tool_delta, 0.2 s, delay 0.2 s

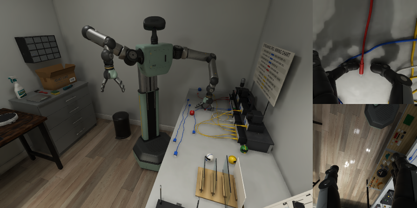R -318 397 994, 0 100 0, 100 0 8, 126, tips 0 -75 145, 23 74 147, 0 74 147, -23 74 147. L 488 764 1308, -3 100 4, 84 4 -54, 23, tips 0 21 127, 23 -103 129, 0 -20 130, -23 -103 129. Base. Camera 764, -1 46 89, 100 2 0

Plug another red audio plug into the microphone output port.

R499501500m500500500r500500500 L500499503501500500489t500498500i500505505m500505498r500505504 B500500500
